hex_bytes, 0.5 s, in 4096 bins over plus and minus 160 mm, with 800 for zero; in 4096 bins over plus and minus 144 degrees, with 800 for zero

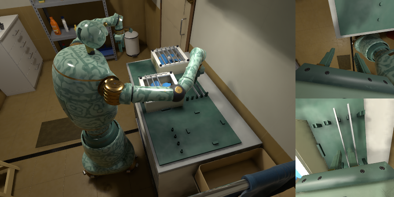R 272 756 850, 0 100 0, 97 0 25, 20. L -227 665 1166, 0 100 0, -12 0 -99, 60. Base. Camera 1659, -3 73 68, 100 4 0

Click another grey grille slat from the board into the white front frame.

803805917800800800D16800800800800800800736800800800
